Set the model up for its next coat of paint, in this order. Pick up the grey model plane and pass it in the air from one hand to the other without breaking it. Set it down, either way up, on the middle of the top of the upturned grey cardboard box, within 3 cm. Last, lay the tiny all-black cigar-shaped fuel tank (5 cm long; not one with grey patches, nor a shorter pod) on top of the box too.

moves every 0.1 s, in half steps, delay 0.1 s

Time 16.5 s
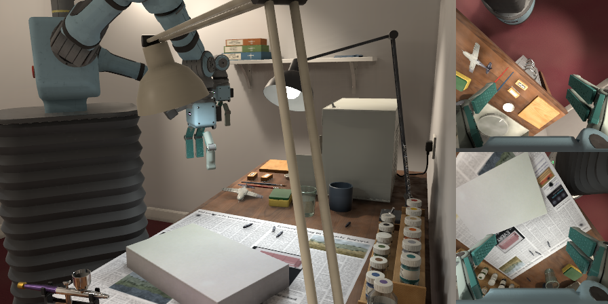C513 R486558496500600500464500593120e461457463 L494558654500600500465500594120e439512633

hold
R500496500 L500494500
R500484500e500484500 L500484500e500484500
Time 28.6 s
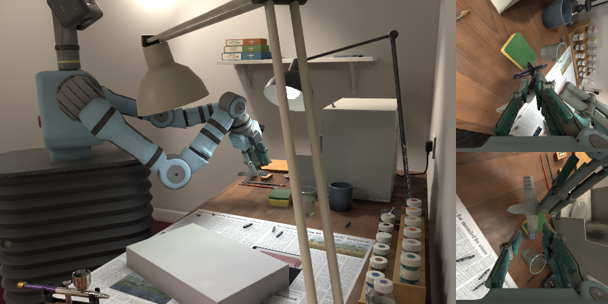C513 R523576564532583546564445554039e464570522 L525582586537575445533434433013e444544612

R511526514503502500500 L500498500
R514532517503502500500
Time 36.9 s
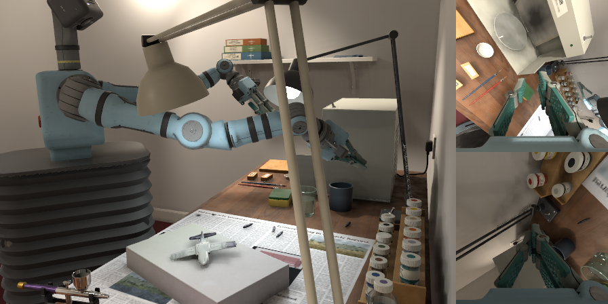C513 R587562517578553535444583500000e482539500 L535546624563569465534434433025e445528629

R520466533479490478500
R508484516
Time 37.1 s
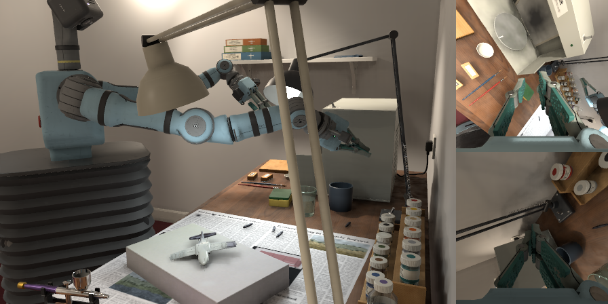C513 R590557523581547534454588488000e483536504 L535546624563569465534434433025e445528629

R502496506
R501500502
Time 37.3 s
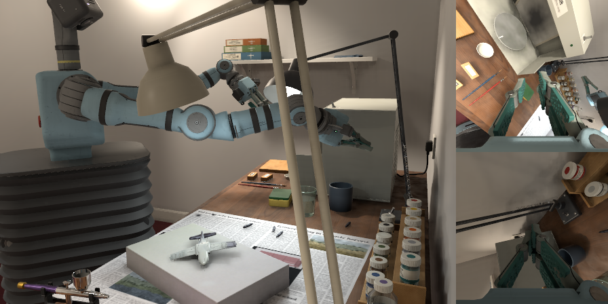C513 R591555524582545534458589483000e484535506 L535546624563569465534434433025e445528629

hold
hold
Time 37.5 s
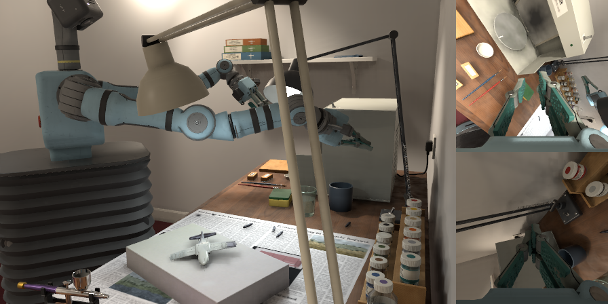C513 R591555525583545534459589483000e484535506 L535546624563569465534434433025e445528629

hold
R500506500e497510500 L500506500e499510498
R500516500e497520497 L500516500e499520498
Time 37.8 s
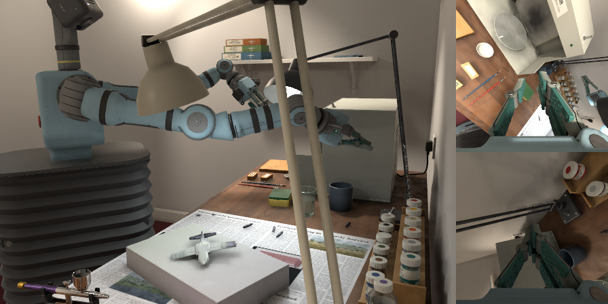C513 R591555525583545534459589483000e484535506 L535546624563569465534434433025e445528629

R500530500e497534500 L500530500e499532498
R500540500e499544498 L500540500e500542500
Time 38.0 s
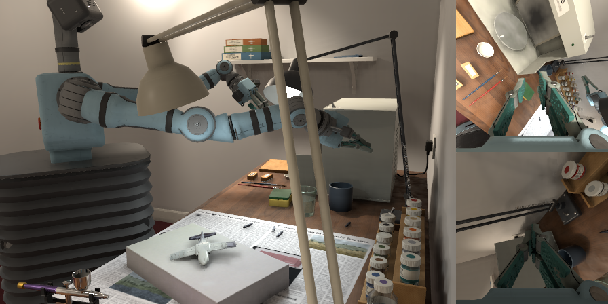C513 R591557525583545534459589483000e484537506 L535548624563569465534434433025e445530629

R500552500e499552498 L500552500e499554498
R500556500e499552498 L500558500e499558498
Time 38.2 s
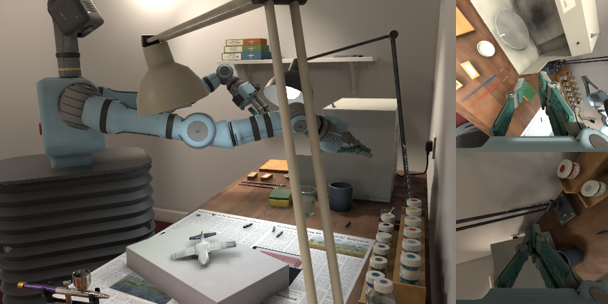C513 R591561525583545534459589483000e484541506 L535552624563569465534434433025e445534629

R500558500e499552498 L500558500e499558498
R500550500e499550498 L500548500e499552498
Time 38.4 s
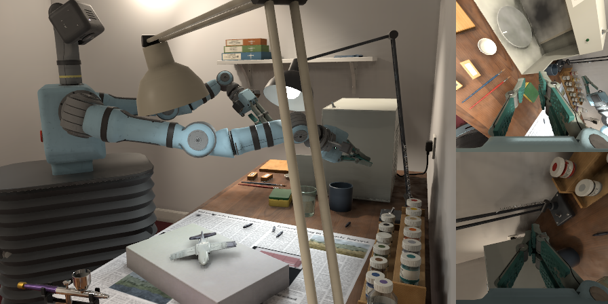C513 R591567525583545534459589483000e484547506 L535559624563569465534434433025e445540629

R500546500e500548500 L500544500e500548500
R500544500e500548500 L498544501e500546500
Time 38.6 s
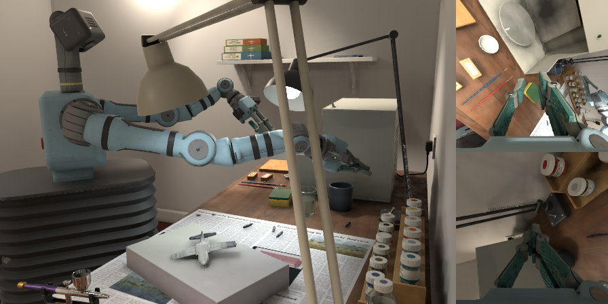C513 R591573525583545534459589483000e484552506 L535564624563569465534434433025e445546629

R500546500e500548500 L498546501e500548500
R500546500e500548500 L500546500e500548500
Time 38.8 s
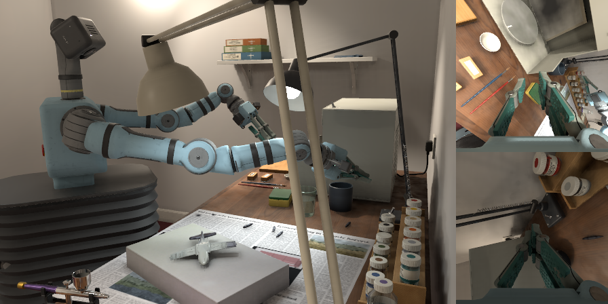C513 R591578525583545534459589483000e484557506 L535569624563569465534434433025e445551629

R500546500e499548498 L500546500e499548498
R500544500e500548500 L500544500e500548500
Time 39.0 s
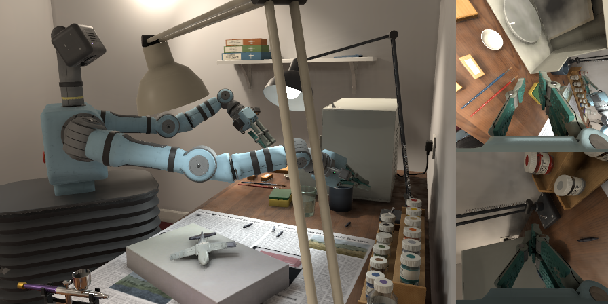C513 R591583525583545534459589483000e484562506 L535575624563569465534434433025e445556629

R500546500e500548500 L500544500e500548500
R500544500e499548498 L500544500e500548500
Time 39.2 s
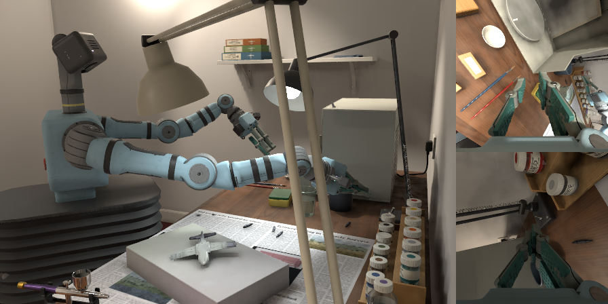C513 R591588525583545534459589483000e484567506 L535579624563569465534434433025e445561629

R500536500e500546500 L500536500e500542500
R500526500e499536498 L499528498e500532500
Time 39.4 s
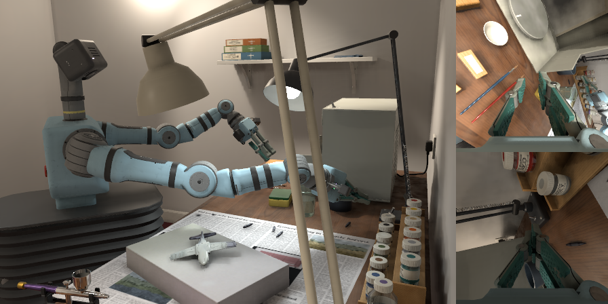C513 R591593525583545534459590483000e484572506 L535584624563569465534434433025e445566629

R500510500e499516498 L500512500
Re497502500
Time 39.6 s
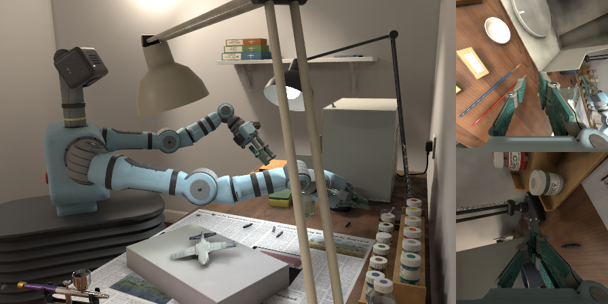C513 R591596525583545534459589483000e484577506 L535587624563569465534434433025e445570629

hold
hold
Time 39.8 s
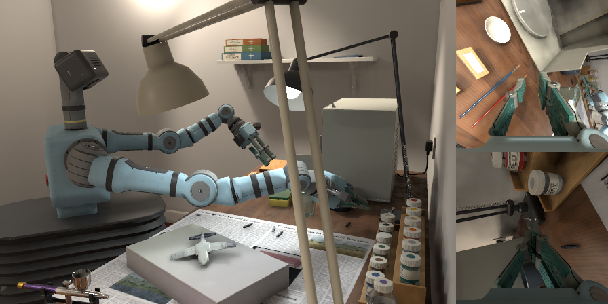C513 R591596525583545534459589483000e484577506 L535588624563569464534434433025e445569629

hold
R498508504500506503500
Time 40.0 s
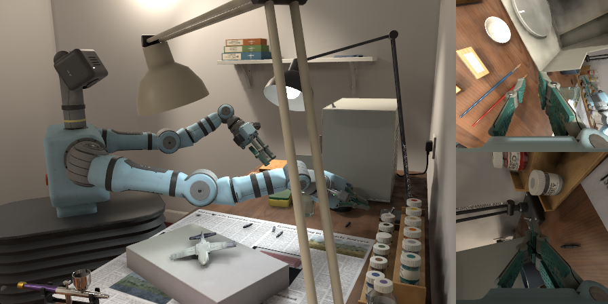C513 R591596525583545534459589483000e484577506 L535588624563569465534434433025e445569629

R495514507498514507500
R492522509496524514500
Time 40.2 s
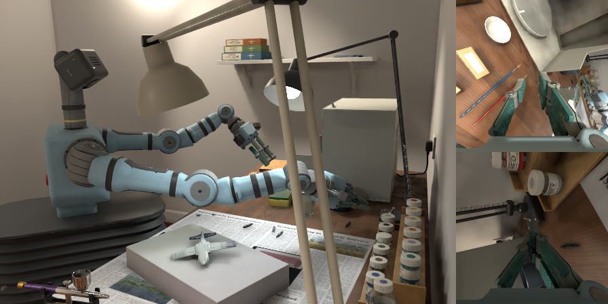C513 R591596525583545533458589483000e484578506 L535588624563569465534434433025e445569629

R492530512495532519500
R490534513495536519500
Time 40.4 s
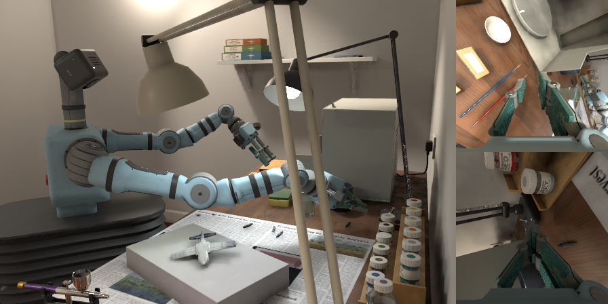C513 R590599526583550525452587486000e483580509 L535588624563569465534434433025e445569629

R490536513495536519500
R492530509496526514500
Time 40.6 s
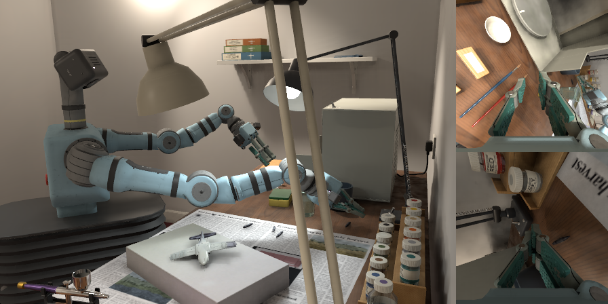C513 R590603527582556514445583492000e483579514 L535588624563569465534434433025e445569629

R495526507496516508500
R497518503498508504500
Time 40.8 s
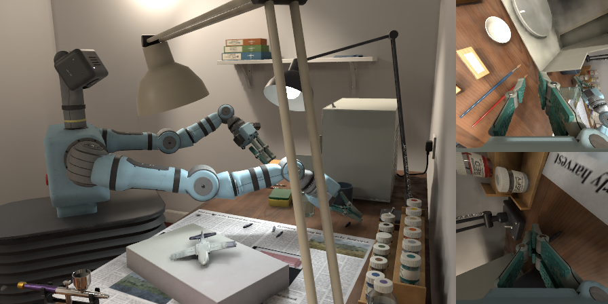C513 R589606528580560505440580497000e484577517 L535588624563569465534434433025e445569629

R497512500
R494506499500500503500
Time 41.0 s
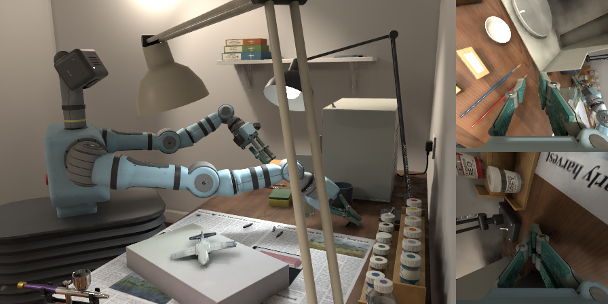C513 R589608529579561502439579498000e484575519 L535588624563569465534434433025e445569629

R490502500501500507500
R484500500500500513500
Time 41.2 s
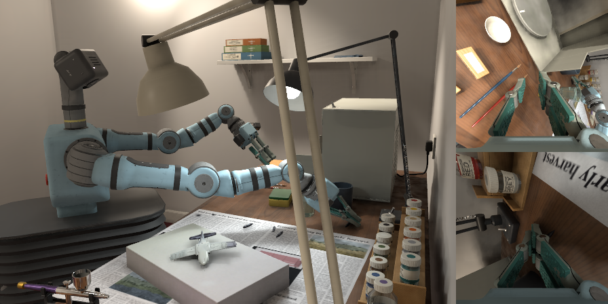C513 R588609529579562502438579498000e484576519 L535588624563569465534434433025e445569629

R479498499500500516500
R472498500498500520500
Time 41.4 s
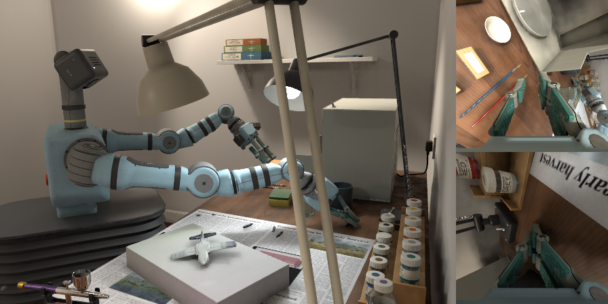C513 R587609529576565502435576498000e484575519 L535588624563569465534434433025e445569629

R467500498498500523500
R465502498499500524500
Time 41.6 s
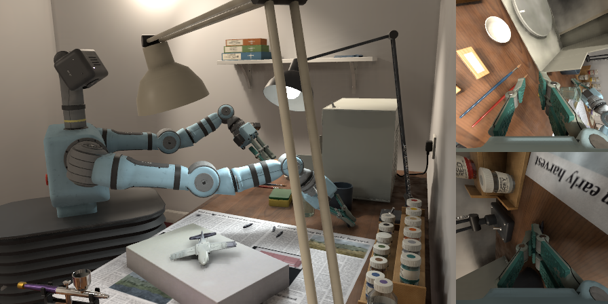C513 R584609529571570502430571498000e484574519 L535588624563569464534434433025e445569629

R460500499500500526500
R453502500500500528500
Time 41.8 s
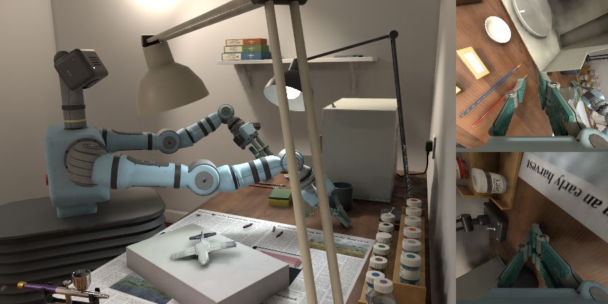C513 R581609529565576501424565498000e484573519 L535588624563569464534434433025e445569629

R449500498499500530500
R448500496499498530500
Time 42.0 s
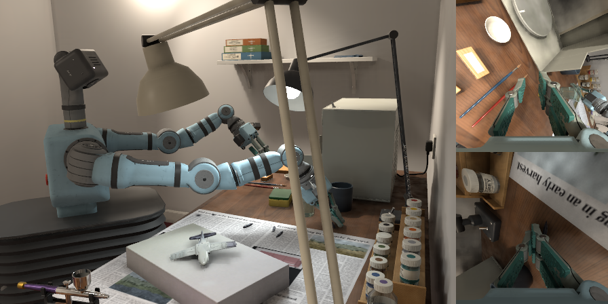C513 R576609529558582501418558498000e484572519 L535588624563569464534434433025e445569629

R446502498500498531500
R446502498500500531500
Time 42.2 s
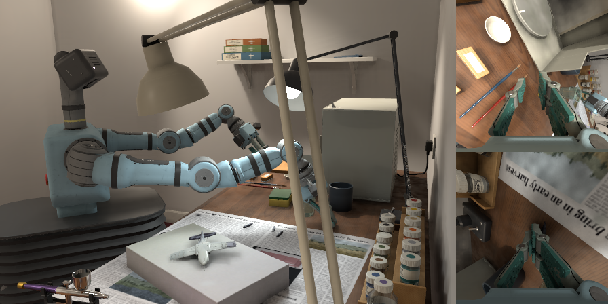C513 R570609528549587501413549497000e484572519 L535588624563569464534434433025e445569629

R445500499499500530500
R448500499498500523500
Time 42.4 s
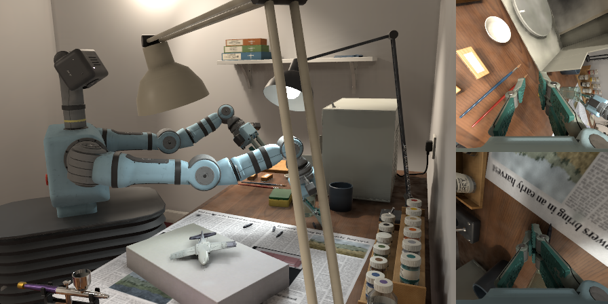C513 R565609528540592501408540497000e484570519 L535588624563569464534434433025e445569629

R452502498500500516500
R462504498500500510500
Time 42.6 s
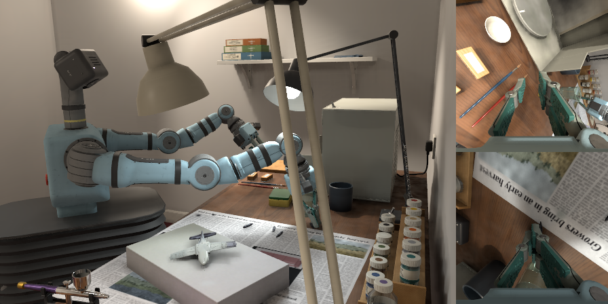C513 R560609528532595501405532497000e484571519 L535588624563569464534434433025e445569629

R477502498
R489496499499500506500
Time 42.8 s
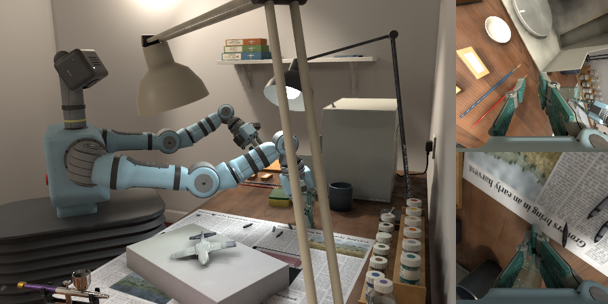C513 R556609528530596501404530497000e484576518 L535588624563569464534434433025e445569629

R494492499498500504526
R494484499501500504500
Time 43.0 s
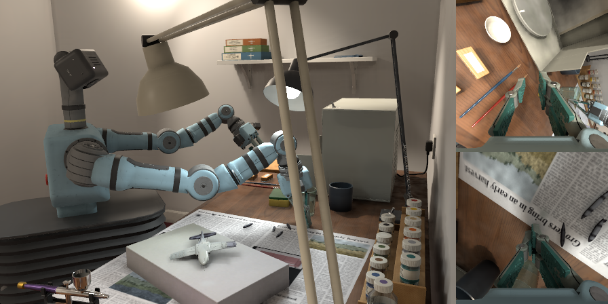C513 R555609528528596501404528497000e483576518 L535588624563569465534434433025e445569629

R493480498501500507500
R489482496499500514500
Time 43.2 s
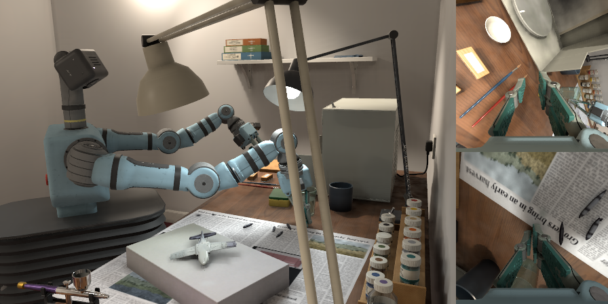C513 R554607528527596501404527497009e484575518 L535588624563569465534434433025e445569629

R483486496500500518500
R483490496500500516500
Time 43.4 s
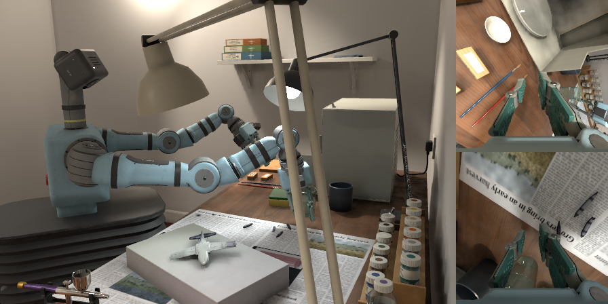C513 R553605527522597500403522497026e484570519 L535588624563569465534434433025e445570629

R486494496499500511500
R493498498499500508500
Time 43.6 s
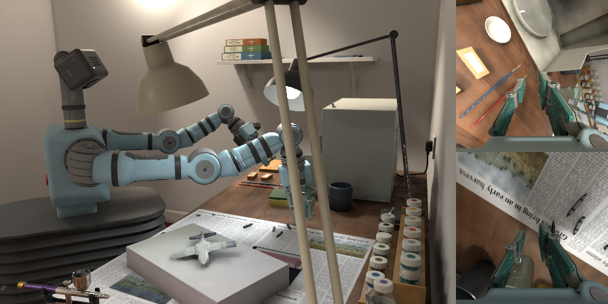C513 R551604527516599501401516497026e485565519 L535588624563569465534434433025e445570629

R497498500500500503500
hold
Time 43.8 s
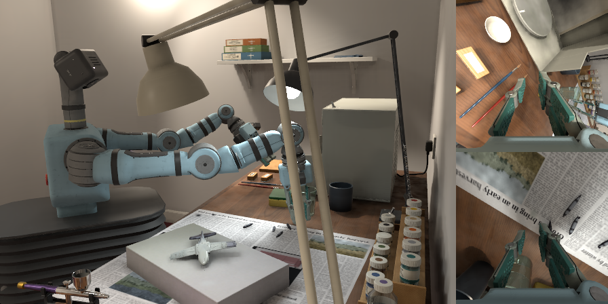C513 R550604527513599500401513497026e485561519 L535588624563569465534434433025e445570629

R500500500
R498502501500500500489
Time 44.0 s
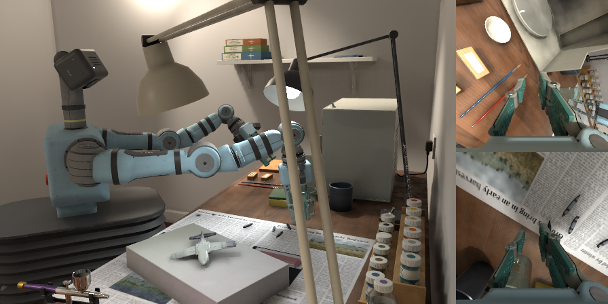C513 R550604527513599500401513497026e485562519 L535588624563569465534434433025e445570629

R492500499501498504500
R483500498504494507500
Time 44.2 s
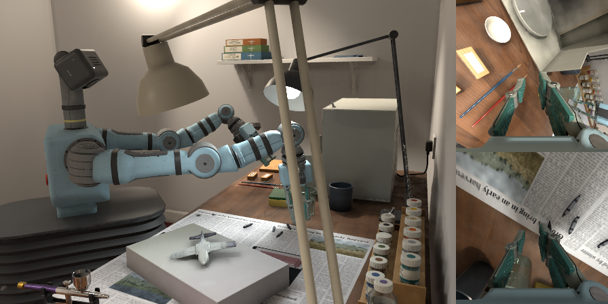C513 R550604527513599500401513497023e485562519 L535588624563569465534434433025e445570629

R472502500507490512500
R463506499508488516500
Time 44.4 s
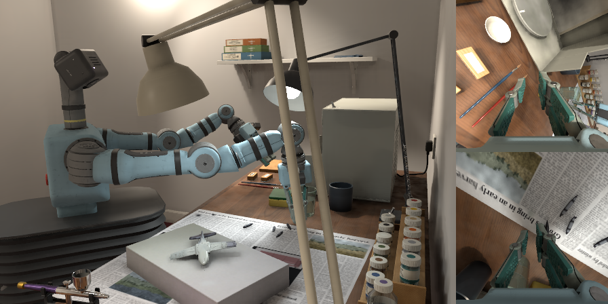C513 R549604527511599501401511495015e485562518 L535588624563569464534434433025e445569629

R467510498508490516500
R476516499506494513500
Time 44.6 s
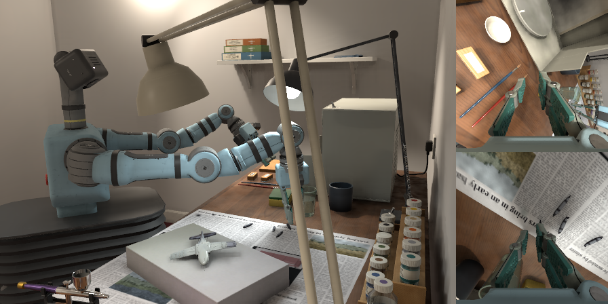C513 R545605527505600505401506491015e485565517 L535588624563569464534434433025e445569629

R484520500
R493520501
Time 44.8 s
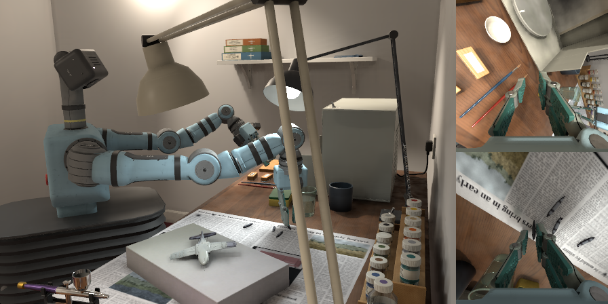C513 R543606526500600507401501489015e485566516 L535588624563569464534434433025e445569629

R497516500
R500510500
